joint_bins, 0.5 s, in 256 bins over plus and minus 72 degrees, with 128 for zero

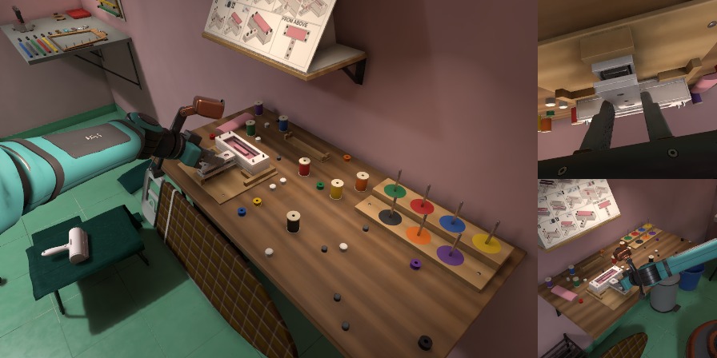R joints -43 -7 120 -57 41 82, 597 329 57, 78 -4 -63, 5 100 0, 33. Camera 214 -334 588, 51 59 -63, 74 -67 -3

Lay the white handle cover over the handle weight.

128 128 129 127 127 130 63
